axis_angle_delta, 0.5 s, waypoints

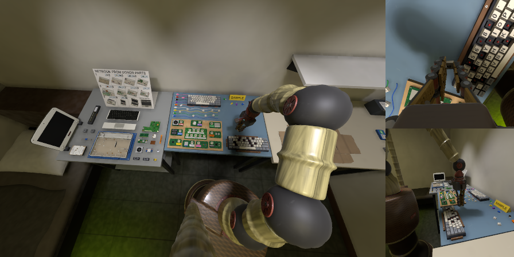R 562 110 79, 1 1 -100, -66 -75 -1, 14. Base. Camera 34 222 919, 40 21 -89, 46 -89 0

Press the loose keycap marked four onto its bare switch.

position: -3.9 -3.4 -1.8; rotation: -0.01 0.03 -1.00 23.7; gripper: 1.0
base: 0.0 0.1 0.0
